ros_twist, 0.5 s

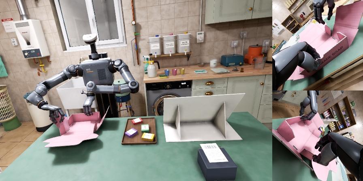R 604 -209 111, 34 17 -93, 0 98 18, 23, tips 18 28 122, 25 67 124, 6 68 124, -13 40 65. L 458 -44 65, 8 -2 -100, -99 13 -8, 0, tips 18 -43 120, 24 -57 123, 6 -56 122, -13 -55 121. Base. Camera 1535 335 614, -94 1 -35, 5 99 -10

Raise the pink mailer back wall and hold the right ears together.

right_twist: {linear: {x: 0.031, y: 0.022, z: -0.102}, angular: {x: 0.01, y: -0.04, z: 0.00}}
right_gripper: {position: 0.011}
right_thumb: {thumb_x: 0.001, thumb_y: 0.040, thumb_z: -0.008}
right_index: {index_x: -0.003, index_y: -0.021, index_z: -0.004}
right_middle: {middle_x: 0.000, middle_y: -0.020, middle_z: -0.005}
right_ring: {ring_x: 0.000, ring_y: -0.001, ring_z: -0.005}
left_twist: {linear: {x: 0.000, y: 0.000, z: 0.000}, angular: {x: 0.00, y: 0.00, z: 0.00}}
left_gripper: {position: 0.000}
left_thumb: {thumb_x: 0.000, thumb_y: 0.000, thumb_z: 0.000}
left_index: {index_x: 0.000, index_y: 0.000, index_z: 0.000}
left_middle: {middle_x: 0.000, middle_y: 0.000, middle_z: 0.000}
left_ring: {ring_x: 0.000, ring_y: 0.000, ring_z: 0.000}
cmd_vel: {linear: {x: 0.000, y: 0.000}, angular: {z: 0.000}}
